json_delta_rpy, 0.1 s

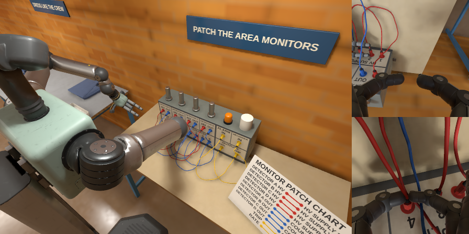R 685 14 57, 54 20 -82, -5 98 21, 2, tips 0 -15 129, 23 87 141, 0 5 131, -23 89 140. L 520 271 291, 37 4 -93, -10 100 0, 16, tips 0 18 129, 23 -100 131, 0 -16 130, -23 -103 129. Base. Camera -28 -597 1071, 56 48 -68, 59 -80 -9

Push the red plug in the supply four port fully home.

{"right": {"grip": 0.00}}
